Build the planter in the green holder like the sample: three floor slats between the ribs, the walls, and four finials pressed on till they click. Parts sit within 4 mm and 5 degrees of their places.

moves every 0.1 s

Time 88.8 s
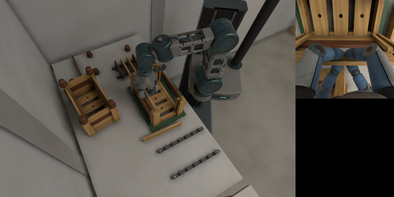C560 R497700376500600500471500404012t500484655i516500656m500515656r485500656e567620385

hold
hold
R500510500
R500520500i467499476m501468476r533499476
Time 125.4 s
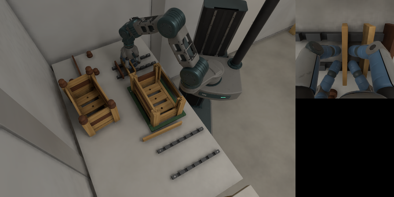C560 R473736452500600500404500529026t500477658i523500658m500522657r478500658e525633419

Rt500505500i495500500r505500500
Rt500505500i495500500m500495500r505500500
Rt500504498i493500497m500494497r506500497
Rt500513493i479500489m500480489r520500489
Rt500521486i468500478m500468478r532500478
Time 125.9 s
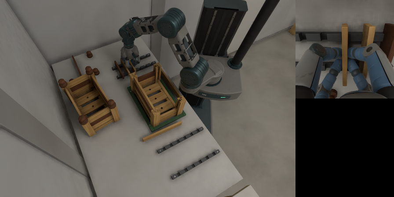C560 R473736452500600500404500529014t500484656i516500657m500516656r484500657e525632419

Rt500523485i465500474m500466475r535500475
Ri467500475m500467476r533500476
Rt500520488i467500476m500468477r532500477
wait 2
R500491500
R500480499
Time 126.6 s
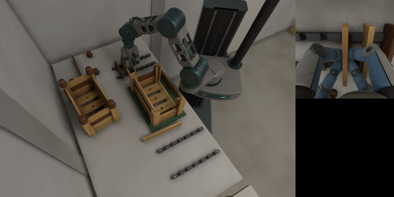C560 R473735452500600500404500529011t500485655i515500656m500515656r485500656e525632419

R502469497500497500500
R504462493500492500500
R509454486500483500500
R514450478500473499500
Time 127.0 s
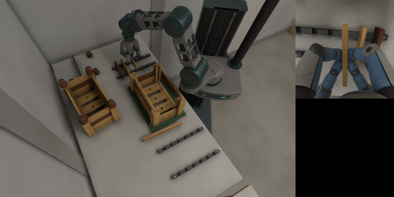C560 R475719449500600500401500517011t500485655i515500656m500515655r485500656e532627414

R519453471500466499500
R520458468500462499500
R521464467500460499500
R521469467500460499500i469500478
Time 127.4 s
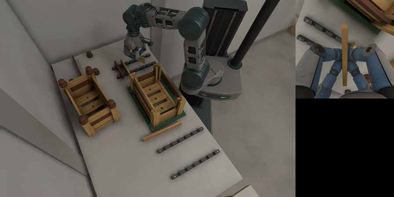C560 R483700437500600501407500464011t500486655i514500655m500516656r485500656e546621403

R521474467500460499500
R520478467499460499500
R520483468499461499500
R519489470500463499500
